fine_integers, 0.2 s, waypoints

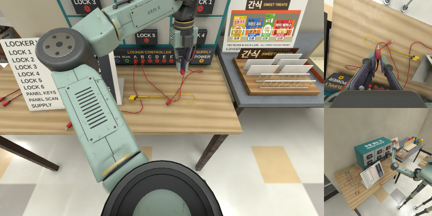R 724 -79 183, -10 -4 -99, -32 95 -1, 12. Base. Head 0 53. Camera 230 0 566, 60 0 -80, 0 -100 0
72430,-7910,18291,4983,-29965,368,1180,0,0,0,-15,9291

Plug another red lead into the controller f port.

73228,-7760,17890,7122,-29504,469,1,0,19,0,-15,9289
